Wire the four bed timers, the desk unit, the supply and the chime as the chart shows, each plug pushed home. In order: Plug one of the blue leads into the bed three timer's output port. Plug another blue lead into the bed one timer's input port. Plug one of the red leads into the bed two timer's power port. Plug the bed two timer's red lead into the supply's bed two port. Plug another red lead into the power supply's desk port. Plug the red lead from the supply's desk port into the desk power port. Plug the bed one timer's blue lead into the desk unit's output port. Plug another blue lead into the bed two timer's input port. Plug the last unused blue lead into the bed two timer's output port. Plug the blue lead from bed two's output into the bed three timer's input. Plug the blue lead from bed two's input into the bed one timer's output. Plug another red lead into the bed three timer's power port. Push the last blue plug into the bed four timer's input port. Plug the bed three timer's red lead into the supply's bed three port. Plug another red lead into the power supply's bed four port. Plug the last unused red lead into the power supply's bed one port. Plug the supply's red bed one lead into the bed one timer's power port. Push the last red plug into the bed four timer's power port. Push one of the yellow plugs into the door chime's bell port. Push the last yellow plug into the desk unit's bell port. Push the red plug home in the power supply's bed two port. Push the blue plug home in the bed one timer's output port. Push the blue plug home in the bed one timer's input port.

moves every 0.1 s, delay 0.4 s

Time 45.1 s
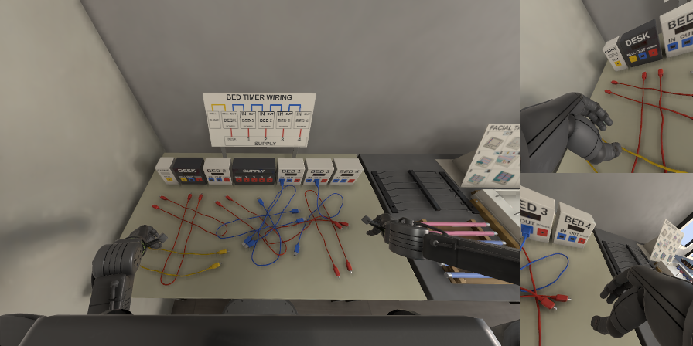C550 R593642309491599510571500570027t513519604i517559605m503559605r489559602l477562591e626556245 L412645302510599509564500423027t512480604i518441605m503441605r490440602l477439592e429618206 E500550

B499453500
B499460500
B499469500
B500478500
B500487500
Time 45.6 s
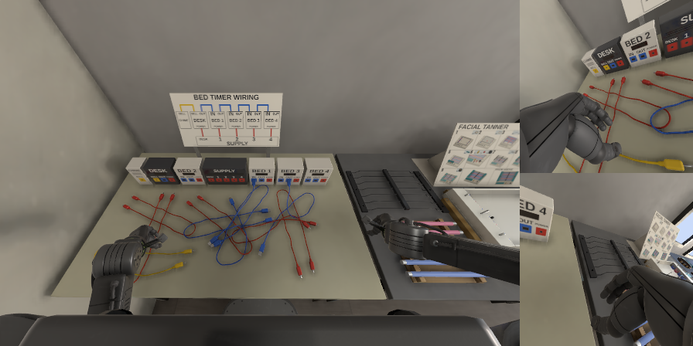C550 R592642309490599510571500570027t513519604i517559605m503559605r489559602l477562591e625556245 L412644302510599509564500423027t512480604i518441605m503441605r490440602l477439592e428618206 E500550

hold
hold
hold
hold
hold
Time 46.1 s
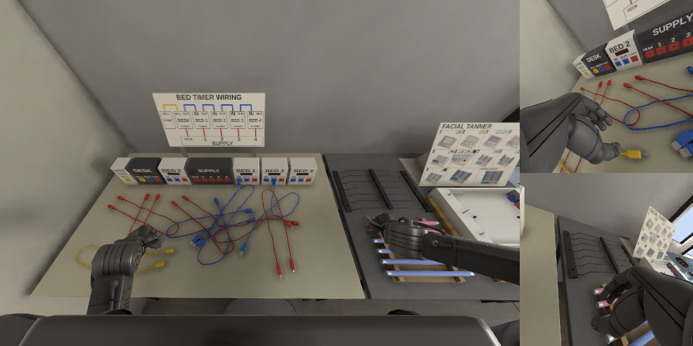C550 R592642309490599510571500570027t513519604i517559605m503559605r489559602l477562591e624556246 L411644302510599509564500423027t512480604i518441605m503441605r490440602l477439592e427618206 E500550

L501499503500499500500e495501505
L500500509499498499500e490503511
L499500519498496498500e476503523
R498499500 L500499529498495497500e431488534
L505497534499495496500e389462545
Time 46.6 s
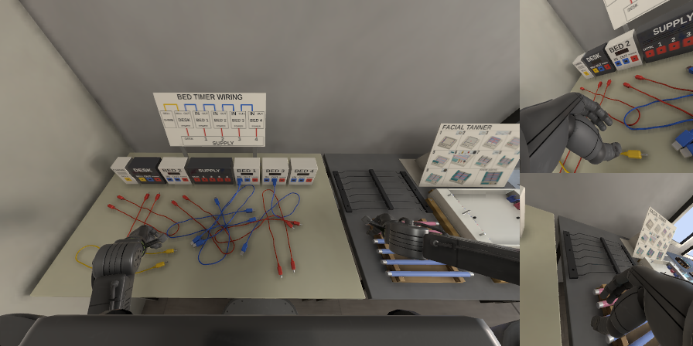C550 R593642309491599510571500570027t513519604i517559605m503559605r489559602l477562591e626556245 L412645302510599509564500423027t512480604i518441605m503441605r490440602l477439592e429619206 E500550

L502499525497494496500e364428555
L496502514496493497500e382417557
R499499499 L492503507495492498500e420432550
L494502507496492498500e454453542
L497500510497493497500e472466538
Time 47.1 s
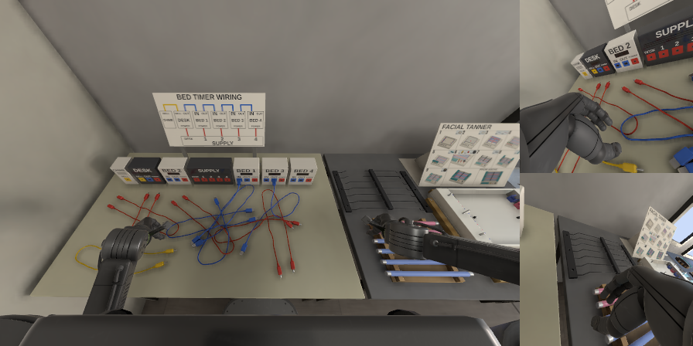C550 R592642309490599510571500570027t513519604i517559605m503559605r489559602l477562591e625556245 L413644310512599508567497426027t512480604i518441605m503441605r490440602l477439592e412616215 E500550

L500499517496491496500e477465547
L500500527495486493500e480460561
L498500535494479492500e486457571
L495499540494473491500e494459571
L495498542494469491500e502463567
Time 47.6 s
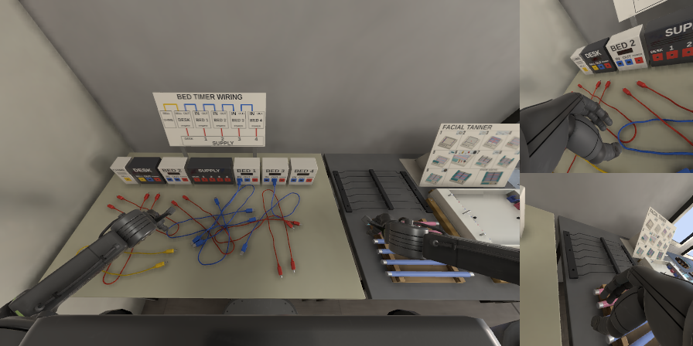C550 R593642309491599510571500570027t513519604i517559605m503559605r489559602l477562591e626556245 L413645315515599505573492433027t512480604i518441605m503441605r490440602l477439592e381593235 E500550

L496498542496465493500e510466566
L499501543498461496500e519467570
L501509544500458503500e532468577
L501520544500455510500e550473585
L500532543499454518500e571483587
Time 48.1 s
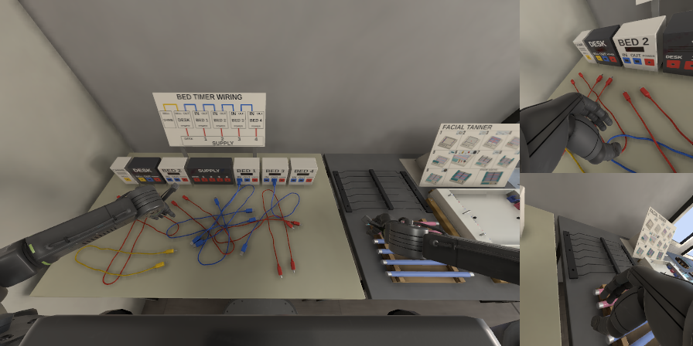C550 R593642309491599510571500570027t513519604i517559605m503559605r489559602l477562591e626556245 L414646328525597503587479456027t512480604i518441605m503441605r490440602l477439592e376579260 E500550

L499536539498457522500e585497579
L500531532498466520500e582507560
L501522522498476515500e568513540
L502512511499487509500
hold
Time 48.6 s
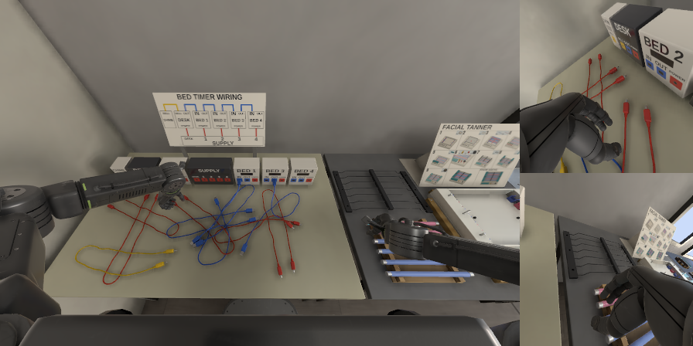C550 R593642309491599510571500570027t513519604i517559605m503559605r489559602l477562591e626556245 L415652345518598513598481510027t512480604i518441605m503441605r490440602l477439592e390569290 E500550

L500502500
hold
hold
hold
L497503504t500505500i500495500m500496500r500496500l500496500
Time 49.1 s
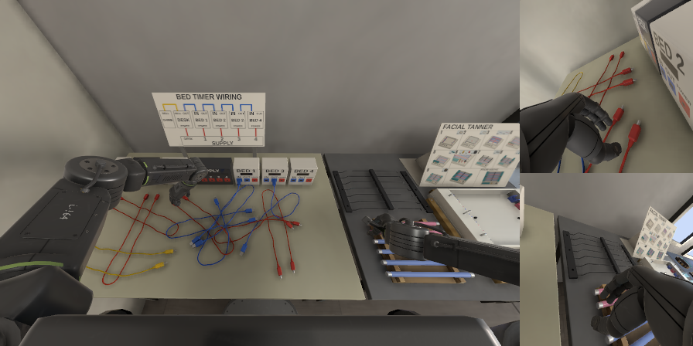C550 R592642308490599510571500570027t513519604i517559605m503559605r489559602l477562591e626556244 L414661354494599512591500542027t512480604i518441605m503441605r490440602l477439592e413571305 E500550

L494506509m500495500r500495500l500495500
L491512514500501500500
L490517515
L492521512t500501500
L495521507501501500500
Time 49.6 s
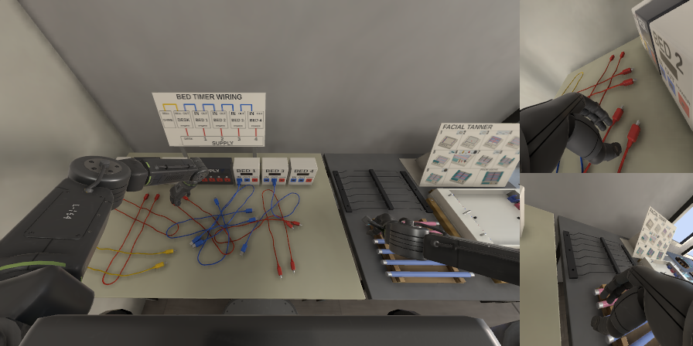C550 R592642308490599510571500570027t513519604i517559605m503559605r489559602l477562591e626556244 L414662354494599512591501542028t512481604i518440605m503440605r490440602l477438592e414572305 E500550

L497517503
L498513500
L499508499
hold
hold
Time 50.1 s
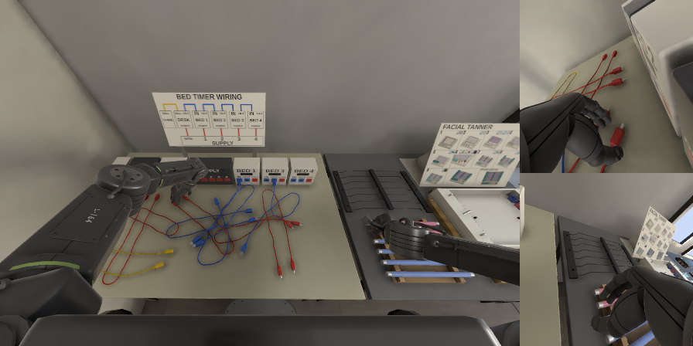C550 R592642308491599510571500570027t513519604i517559605m503559605r489559602l477562591e626556244 L411668359494599512591501541036t512485604i518436605m503436605r490435602l477434592e422579305 E500550

hold
hold
Lt500495500i500504500m500505500r500505500l500504500
hold
Lt500495500i500504500r500505500l500504500
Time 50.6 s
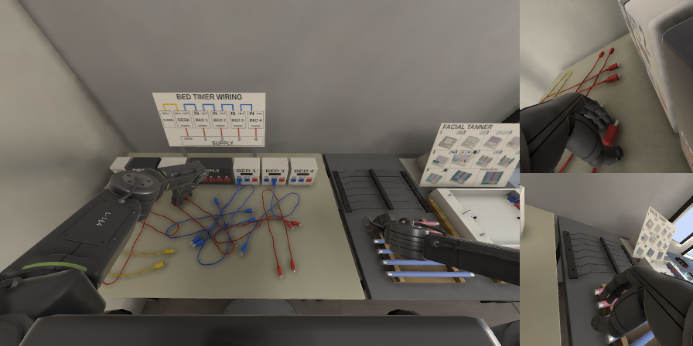C550 R592642308490599510571500570027t513519604i517559605m503559605r489559602l477562591e626556244 L411672360494599512591501541037t512485604i518436605m503436605r490435602l477434592e425583305 E500550

Lt500496500i500504500m500505500r500505500l500504500
Lt500496500i500504500m500505500r500505500l500505500
Lt500496500i500504500m500505500r500505500
Lt500496500i500504500m500505500r500505500l500505500
Lt500496500i500504500m500505500r500505500l500505500
Lt500496500i500504500r500505500l500505500
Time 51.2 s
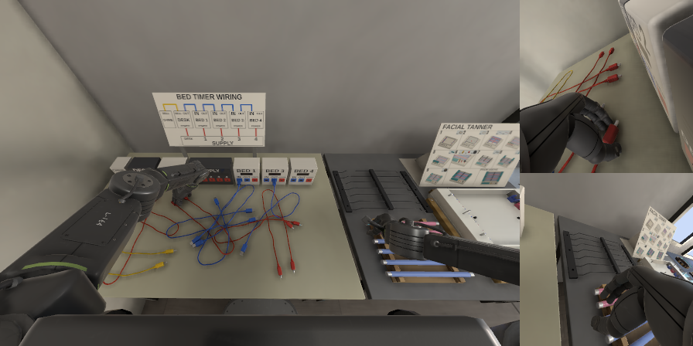C550 R592642308490599510571500570027t513519604i517559605m503559605r489559602l477562591e626556244 L411672360494599512591501541027t512480604i518441605m504440605r490441602l477438592e425583305 E500550

Lt500496500i500505500m500504500r500505500l500506500
Lt500501500i500499500m500504500r500505500l500506500
Li500499500m500504501r500505500l500506500
Lm500504501r500506500l500506500
Lm500504500
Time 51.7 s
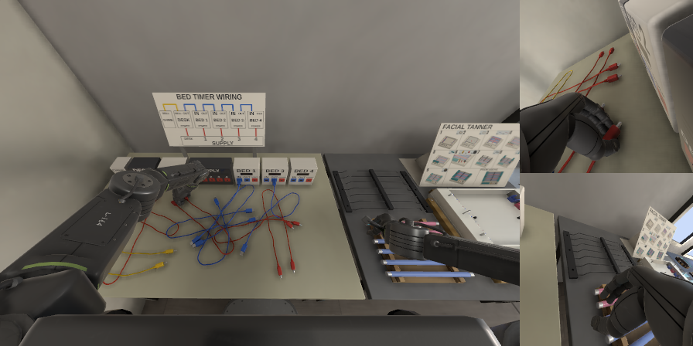C550 R592642308490599510571500570027t513519604i517559605m503559605r489559602l477562591e626556244 L411672360494599512591501541015t513475605i518446605m504447605r490449602l477446592e425583305 E500550

Lm500505500l501503500
Lt500497500i500501500m500501500r500499500l501500500
Lt501486496i500507498m500502499l500498500
Lt502475491i499512496m500505497
Lt503470486i499515494m500508496
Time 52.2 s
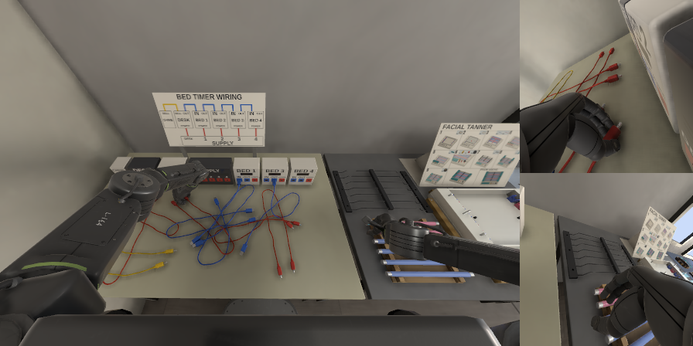C550 R592642309490599510571500570027t513519604i517559605m503559605r489559602l477562591e626556245 L411671360494599512591501541014t513476605i518446605m504452606r489457603l476455592e425583305 E500550

Lt503473487
Lt502474488i500516494m501510495l500501500
Lm501511495
hold
Li499515494
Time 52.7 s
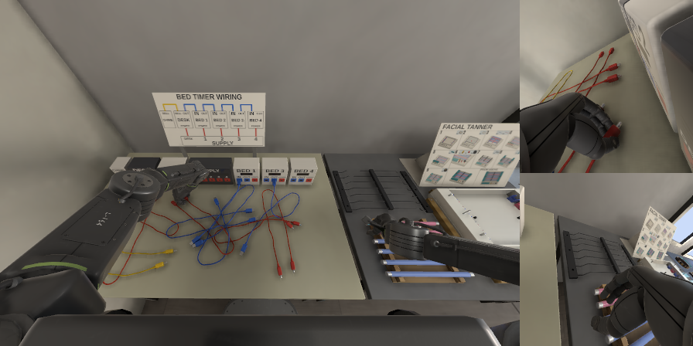C550 R592642308490599510571500570027t513519604i517559605m503559605r489559602l477562591e626556244 L411672360494599512591501541009t513472604i517448605m503453605r489456603l476454592e425583305 E500550

hold
hold
hold
hold
hold
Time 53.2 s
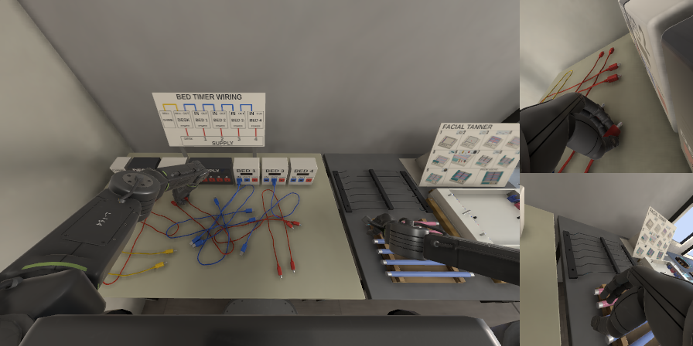C550 R592642308490599510571500570027t513519604i517559605m503559605r489559602l477562591e626556244 L411672360494599512591501541008t513471604i518448605m503453605r489456603l476455592e425583305 E500550

hold
L499497499
L499490499
L499481499500501500500
L498471499500502500500
L496469500500506500500e477471503
L494475502500513500500
L493485503500522500500
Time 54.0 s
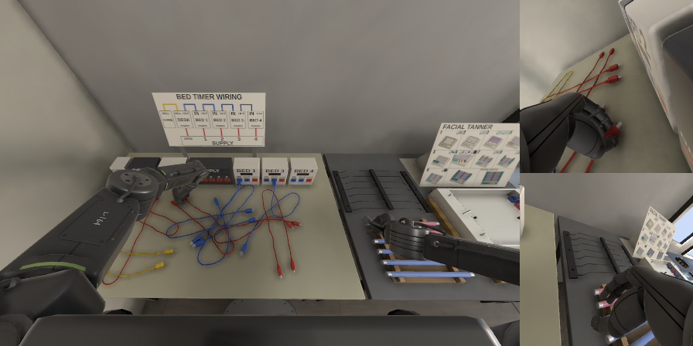C550 R592642308490599510571500570027t513519604i517559605m503559605r489559602l477562591e626556244 L411670360494599512591501541009t513471604i517448605m503452606r489456603l476455592e424582305 E500550

L492494503500532500500
L492500502500536499500
L494503501500532499500
L496504500500524499500e483498491
Le491502495
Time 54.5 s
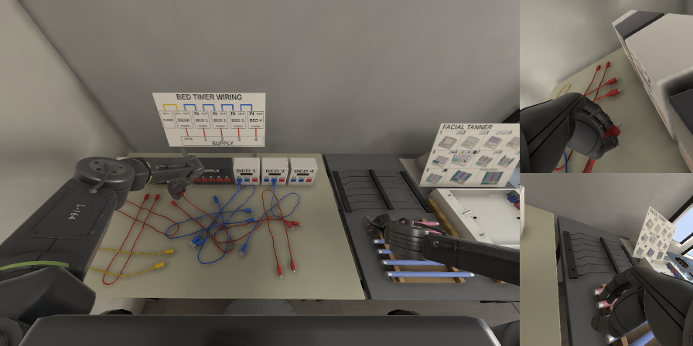C550 R592642308490599510571500570027t513519604i517559605m503559605r489559602l477562591e626556244 L409661361495599513597501526009t513471604i517448605m503452606r489456603l476455592e415572306 E500550

hold
L499500500500502500500
Lt501475489m501512494
hold
hold
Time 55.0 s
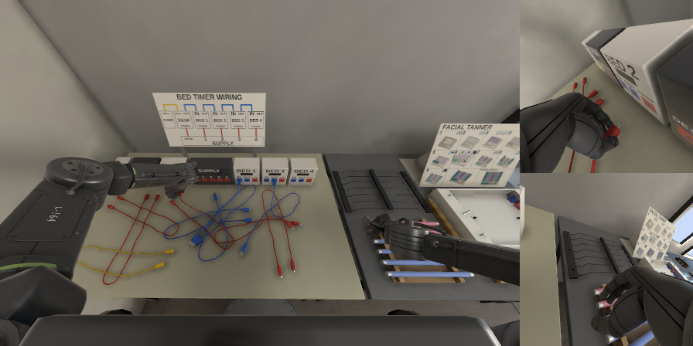C550 R592642308491599510571500570027t513519604i517559605m503559605r489559602l477562591e626556245 L408663362501599514600500491009t513471604i517448605m503452606r489456603l476455592e407569303 E500550

hold
L500500502500503500500
L499500506500507500500e499505498
L499500510500511500500e498508497
L498500513500513500500
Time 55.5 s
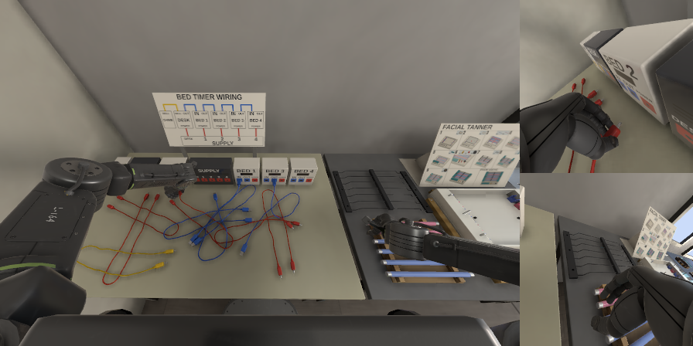C550 R592642308491599510571500570027t513519604i517559605m503559605r489559602l477562591e626556244 L408663362501599513600500490009t512471604i517448605m504452606r489456603l476455592e407569302 E500550

L498501514501513500500
L498501513501512500500
L499501510501510500500
L499502507500508500500
hold
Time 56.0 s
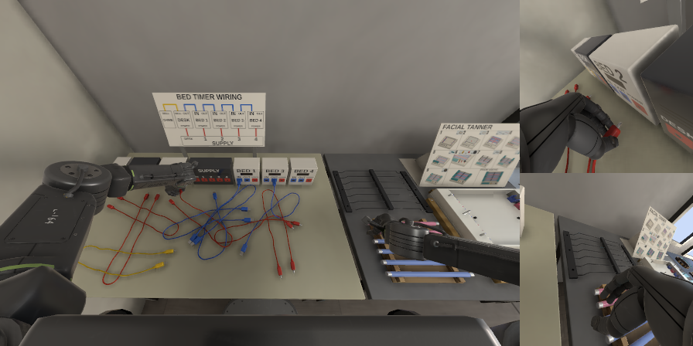C550 R592642308491599510571500570027t513519604i517559605m503559605r489559602l477562591e626556244 L408663365503599513598500479009t512472604i517448605m504452606r489456603l476455592e406571301 E500550

hold
L500500500
hold
hold
Lt502475489m500513493
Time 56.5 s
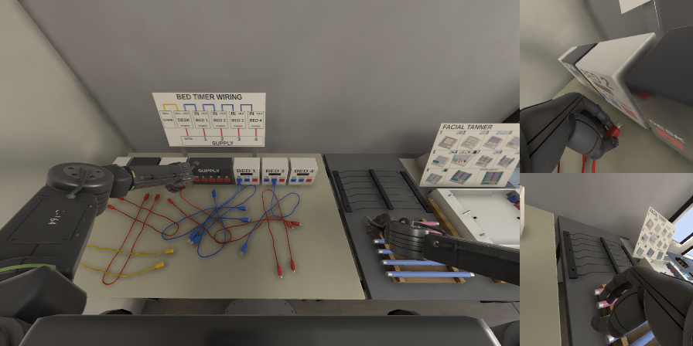C550 R592642308491599510571500570027t513519604i517559605m503559605r489559602l477562591e626556244 L407664369504599513595500468009t512471604i517448605m504452606r489456603l476455592e406572301 E500550

hold
hold
L499499498
L499499497
hold
L499499498
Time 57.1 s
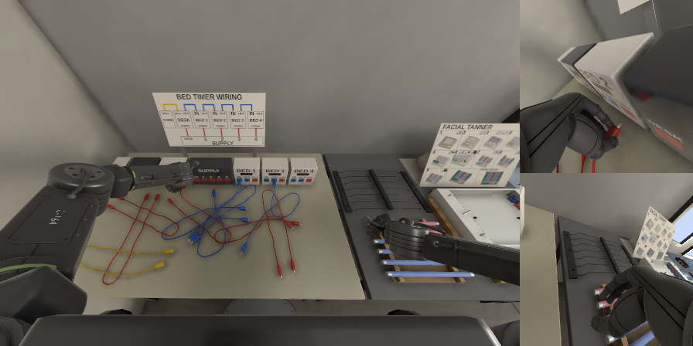C550 R592642308491599510571500570027t513519604i517559605m503559605r489559602l477562591e626556244 L408664369504599513595500468008t513472604i517448605m500453605r489456603l476455592e407572301 E500550

hold
hold
L499499501t500475489m504513493
L499499504500499500500
L500500508
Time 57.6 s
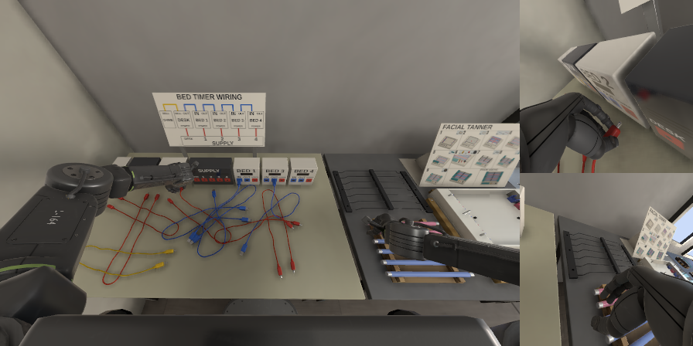C550 R592642308491599510571500570027t513519604i517559605m503559605r489559602l477562591e626556244 L407664369504599513595500468008t513472604i517448605m500453605r489456602l476455592e406572301 E500550

L500500509
L500500508501499499500
L499499506
L499499505
L500499505500500500500
L500499506
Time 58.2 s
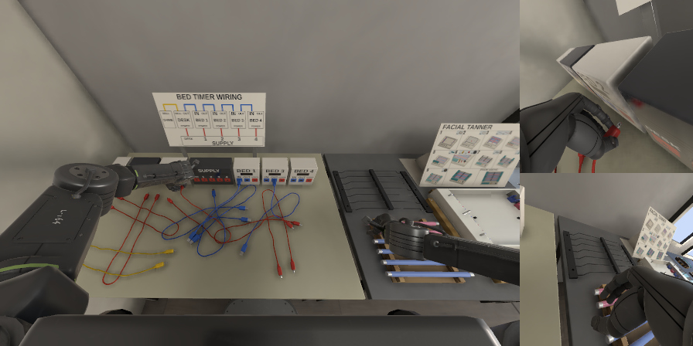C550 R592642308491599510571500570027t513519604i517559605m503559605r489559602l477562591e626556244 L407664371504599513595500468008t512472604i517448605m500453605r489456602l476455592e408573302 E500550

L500499505
L499499504
hold
Lt500475489m504514492
hold
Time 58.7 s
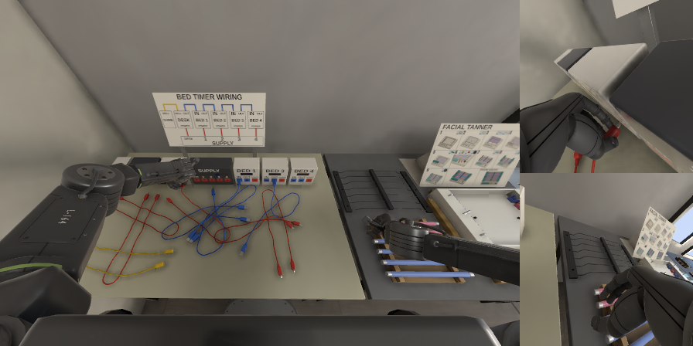C550 R592642308491599510571500570027t513519604i517559605m503559605r489559602l477562591e626556244 L407664374504599513595500469008t512472604i517448605m500453605r489456602l476455592e410574303 E500550

hold
hold
hold
L500499502t502467483i499519492m503516490
L500499504t502466481i499520491
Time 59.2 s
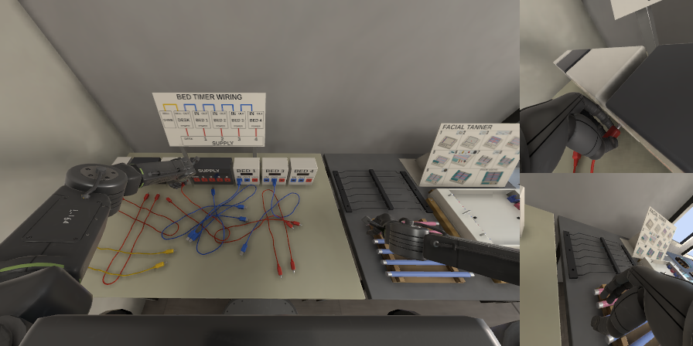C550 R592642308491599510571500570027t513519604i517559605m503559605r489559602l477562591e626556245 L407664375504599513595500469008t512472604i517449605m501453605r489456602l476455592e412575303 E500550

L501499506
L501499507t503465481i502518492m501516491
L503499509t506463479m500512494
L504499511
hold
L503499510
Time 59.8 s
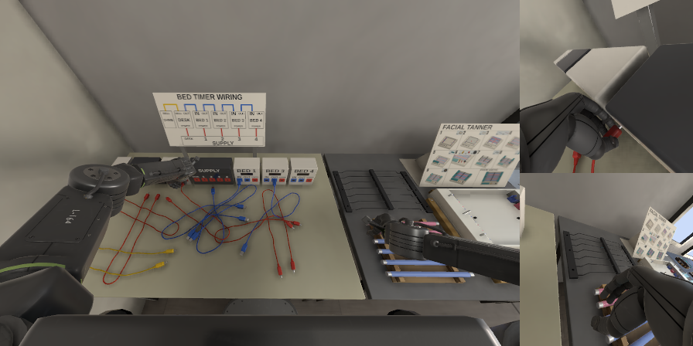C550 R593642309491599510571500570027t513519604i517559605m503559605r489559602l477562591e626556245 L407664376504599513595500470008t513472604i521451605m504453605r489456602l476455592e413575304 E500550

hold
hold
hold
L501499504t503479492i498509496m501506497
L499499499t501500500i500501500m500501500
L499500498t500501500i501499500m500499500r500499500l500499500
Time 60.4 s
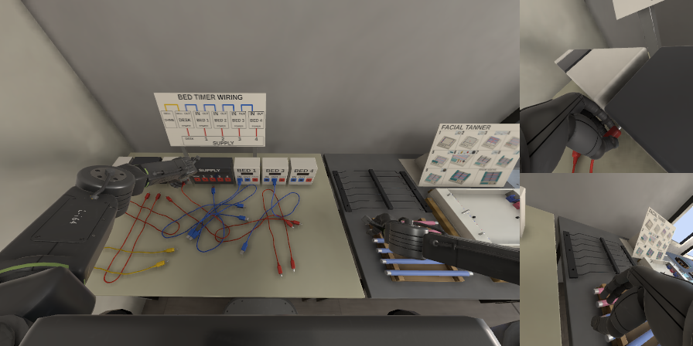C550 R593641310491599511571499570027t513519604i517559605m503559605r489559602l477562591e626556247 L407664378504599514596500471008t512472604i519451605m503453605r489456602l476455592e415577306 E500550

L499500497499499500500t500501500i501499500m500498500r500498500l500498500
L502499491499486500500t500501500i501498500m500497500r500497500l500497500
L503499484499474500500t500502500i501497500m500497500r500496500l500496500e513502505
L503501477500475500500t500503500i500495500m500495500r500492500l500492500
L502503476500483500500t500502500i499496500r500492500
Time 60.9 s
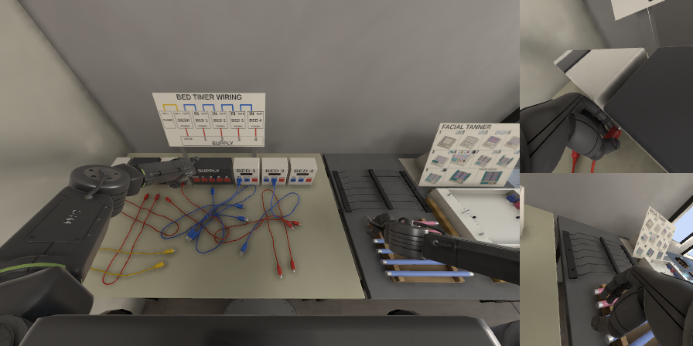C550 R592642309490599510571500570027t513519604i517559605m503559605r489559602l477562591e626556245 L407664376504599514595500470012t513475605i518449605m503452606r489455602l476454592e412576304 E500550

L500504481t500500499i499499500l500494500
L499503488t500499500l501496500
L499502494i499502500
hold
hold
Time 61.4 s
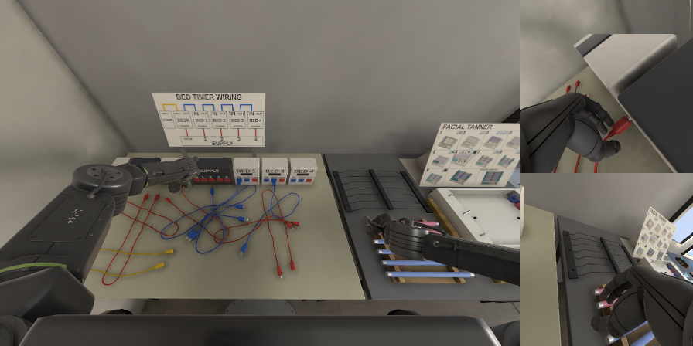C550 R592642308490599510571500570027t513519604i517559605m503559605r489559602l477562591e626556244 L407664369501599514600500494020t512477605i519444605m503446605r489447602l476446592e413576304 E500550

hold
hold
Lt500494500i500504500m500506500r500506500l500505500
hold
Li500505500m500506500r500506500l500505500
Lt500495500i500505500m500506500r500506500l500506500
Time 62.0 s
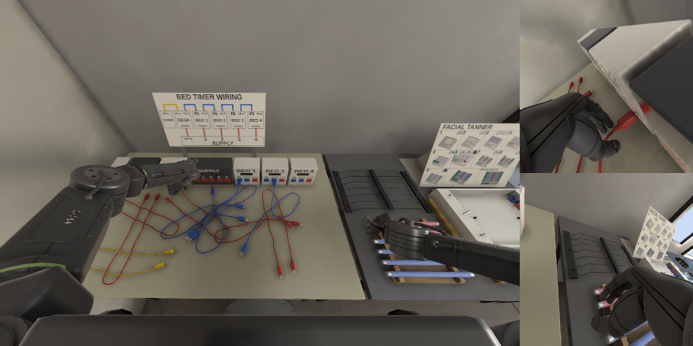C550 R592642308490599510571500570027t513519604i517559605m503559605r489559602l477562591e626556244 L407665367500599514600500496018t512476605i517446605m503446606r489445602l477443592e412576303 E500550

Lt500495500i500505500m500506500r500506500l500506500
Lt500495500i500505500m500506500r500506499l500506500
Lt500495500i500505500m500506499r500506499l500506500
Lt500494499i500506499m500506499r500506500l500506500
Lt500492499i500507499l500506499
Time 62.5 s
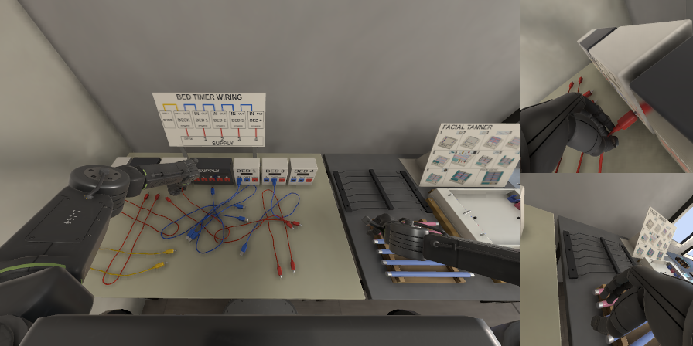C550 R592642308491599510571500570027t513519604i517559605m503559605r489559602l477562591e626556244 L407665367500599514600500496005t513470605i517452605m503454606r489453603l477450592e412576303 E500550

Li500504499m501503499
Lt501488496i499506498m501504498
Lt501486495i499508497m501505497
Lt501486495
hold
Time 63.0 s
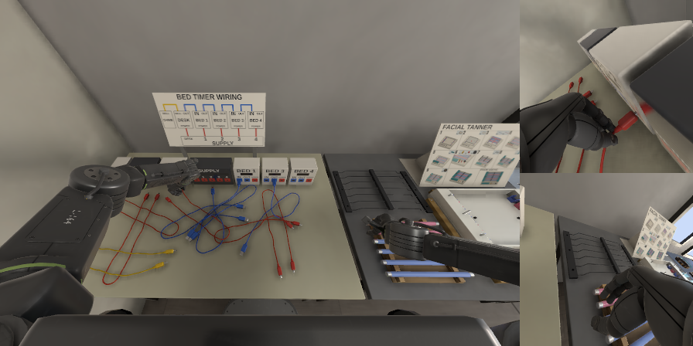C550 R592642308491599510571500570027t513519604i517559605m503559605r489559602l477562591e626556244 L407665367500599514600500496000t512468606i518456606m503458607r489461603l477459592e412576303 E500550

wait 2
L500499499
L500497500
L500496501t501486495m500506497
L500496503
L500497506t501485495i499508497
L500498509t502483494i499510497
L500499511t502481493i499511496m502507497
L500499512t503480491i499512495
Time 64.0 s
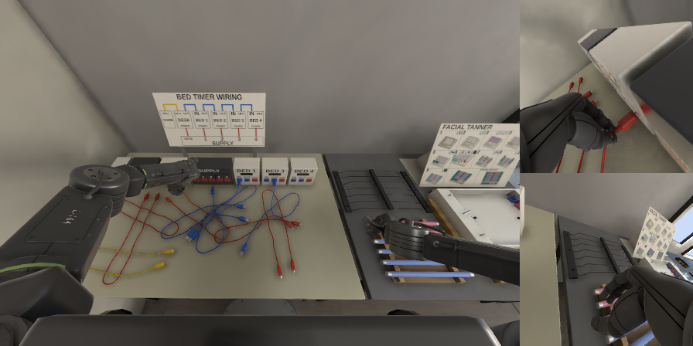C550 R592642308491599510571500570027t513519604i517559605m503559605r489559602l477562591e626556244 L408665368500599514600500496000t512466605i518456606m503458606r489462603l477460591e412575303 E500550

L500499511t503478491i499513495m501508496
L501500510
hold
Lt507478491
hold
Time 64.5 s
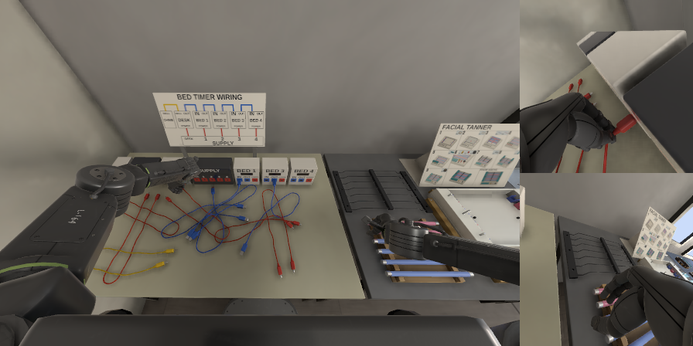C550 R592642309491599510571500570027t513519604i517559605m503559605r489559602l477562591e626556246 L407664370500599513600500496000t511464605i517456606m504459606r489462603l477460591e415577305 E500550

hold
L501500498t507481492i503513495m502506496r500498500l500498501
L501500492t506495497i503504498m502498498r499490501l498492501
L501500491t506510500i502490501m502485501r499483500l499484501
Lt505516500i501487500m502485499r499483500l500483500
Lt505518500i501485499m501486499r501488500l501488500
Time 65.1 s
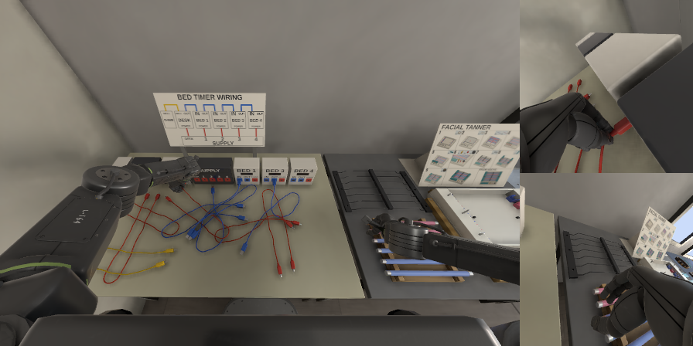C550 R592642309491599510571499570027t513519604i517559605m503559605r489559602l477562591e626556246 L407664372500599513600500496000t507464605i514455606m501458607r489462603l477460591e417578306 E500550

L500496496t501511500i501492499r501493499l501494499
L499493497t500504500i500497499m500497500l501496499
L499490497
L498488497t500499500i500501500
L496485494500497500500
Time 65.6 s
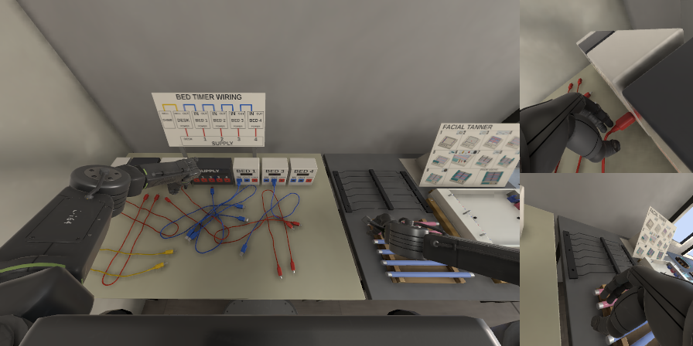C550 R592642308490599510571500570027t513519604i517559605m503559605r489559602l477562591e626556244 L408665368500599514600500496024t513479604i518442606m503443605r489443603l476442592e413576303 E500550

L489483486500491500500e486486497
L481483475500483500500e481485494
L473491464500475500500
L467501457500471500500
L470510461499473500500
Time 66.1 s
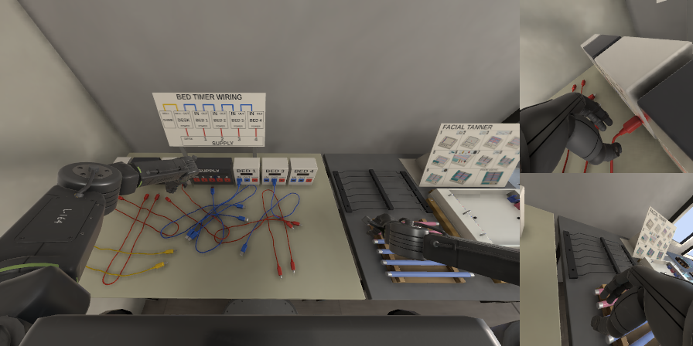C550 R592642308490599510571500570027t513519604i517559605m503559605r489559602l477562591e626556244 L407660367500599514600500497027t513480604i518441605m503441605r489441602l477439591e410573303 E500550

L476513469499479500500
L486510482499487500500
L493506490
hold
hold
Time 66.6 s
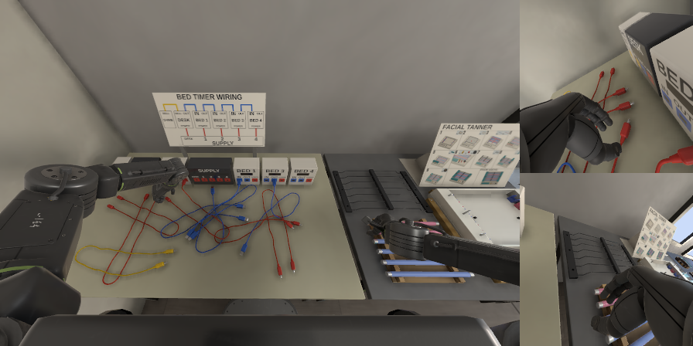C550 R593642308491599510571500570027t513519604i517559605m503559605r489559602l477562591e626556245 L397659355496599514596500529026t513480604i518442605m503441605r489441602l477439591e402570299 E500550

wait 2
L498502504t500505501i500494500m500495500r500495500l500495500
L495506510
L493512514501501500500t500505500
L493517515
L494520512
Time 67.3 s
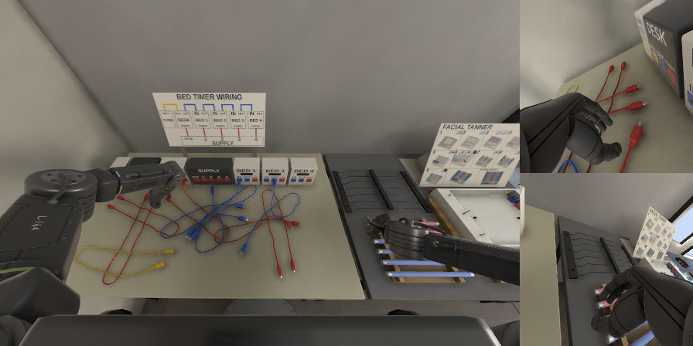C550 R592642308491599510571500570027t513519604i517559605m503559605r489559602l477562591e626556244 L394661351495599513593500537026t513480604i518442605m503441605r489441602l477439591e401572298 E500550

L496521508
L497518503
L499513501
L500508499
hold
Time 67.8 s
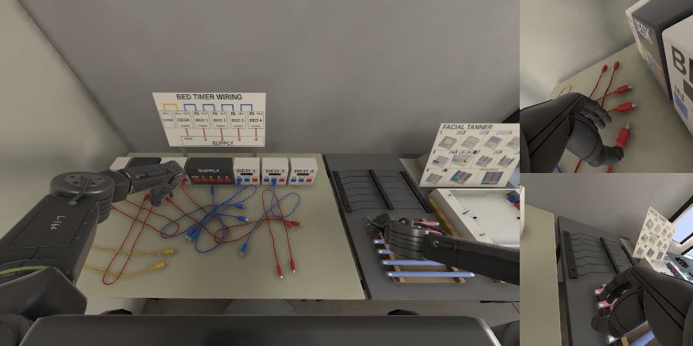C550 R592642308491599510571500570027t513519604i517559605m503559605r489559602l477562591e626556244 L392666356495599513593500536037t513486604i518436605m503436606r489436602l477434591e407577300 E500550

hold
hold
hold
Lt500495500i500505500m500505500r500504500l500506500
hold
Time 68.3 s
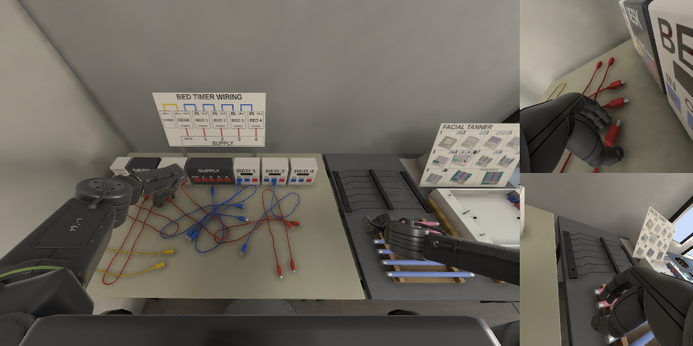C550 R592642308491599510571500570027t513519604i517559605m503559605r489559602l477562591e626556244 L391671357495599513593500536037t513486604i518436605m503436606r489436602l477434591e412582300 E500550

Lt500495500i500505500m500505500r500505500l500506500
Lt500496500i500506500m500505500r500504500l500505500
Lt500496500i500506500m500505500r500504500l500505500
Lt500496500i500506500m500505500r500504500l500505500
Lt500496500i500506500m500505500r500504500l500505500
Lt500496500i500506500m500505500r500504500l500505500
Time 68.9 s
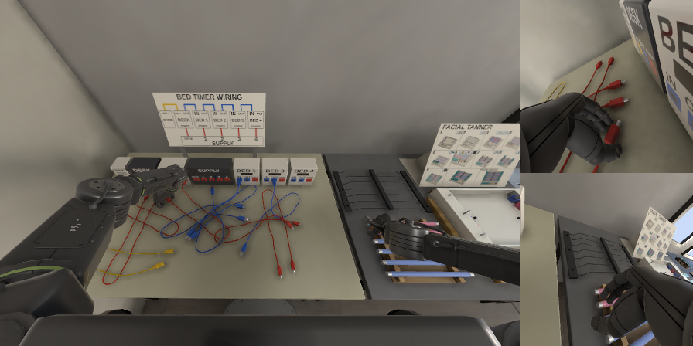C550 R592642308491599510571500570027t513519604i517559605m503559605r489559602l477562591e626556244 L391672357495599513593500536028t513481604i518441605m503441605r489440602l477440591e412582300 E500550

Lt500496500i500506500m500505500r500504500l500505500
Lt500501500i500501500m500505500r500504500l501505500
Lt500501500m500505500r500504500l501505500
Li500500499m500505500r500504500l500505500
Lm500506500r500504500l500504500
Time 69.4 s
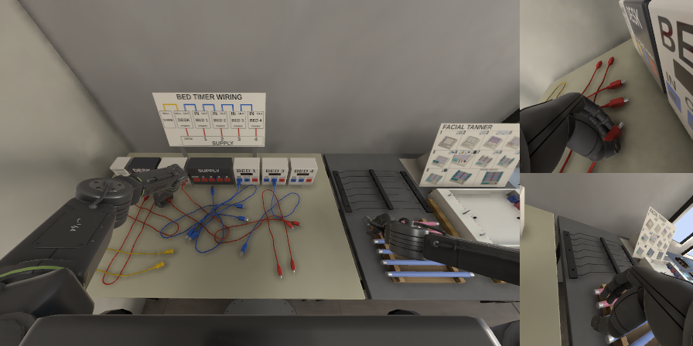C550 R592642308491599510571500570027t513519604i517559605m503559605r489559602l477562591e626556244 L391672357495599513593500536015t513477605i518449606m503448605r489446602l476448591e412582300 E500550

Lt500494499i500504499m500501499r500506500l500503500
Lt501482495i499510497m500503498r500506500
Lt503472489i499515494m501505496
Lt503471487i499516493m501508495
Lt503472488i499517493m501510495r500502500
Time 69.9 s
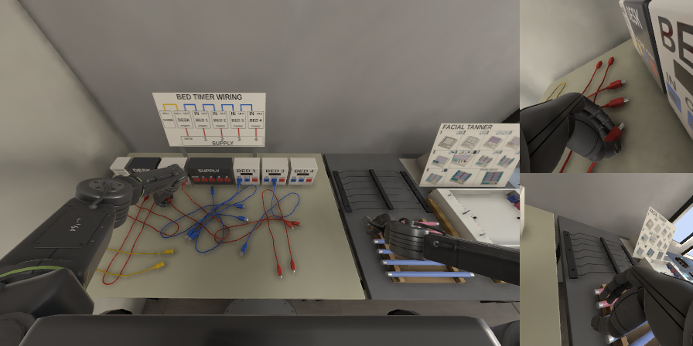C550 R592642308491599510571500570027t513519604i517559605m503559605r489559602l477562591e626556244 L391671357495599513593500536013t513478605i518450605m503455606r489452602l477455592e412582300 E500550

Ll500501500
Lt503474489
hold
hold
hold
